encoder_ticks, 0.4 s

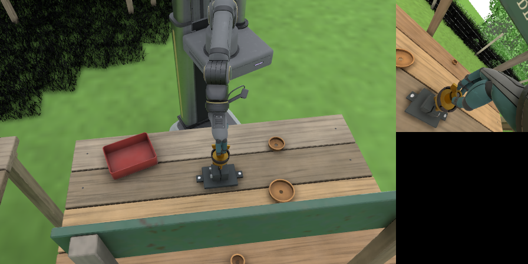R joints 26 30 -9 85 12 28 -11, 543 -285 969, 0 0 -100, 87 -50 0, 12, tips 13 26 104, 20 52 105, 5 51 105. Torso joints 526. Camera 1015 -580 1740, -56 27 -78, 46 89 -3
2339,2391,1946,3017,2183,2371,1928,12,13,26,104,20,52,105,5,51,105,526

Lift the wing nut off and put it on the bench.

2461,2394,2067,2976,2252,2433,1706,0,14,35,102,19,47,104,5,46,103,526
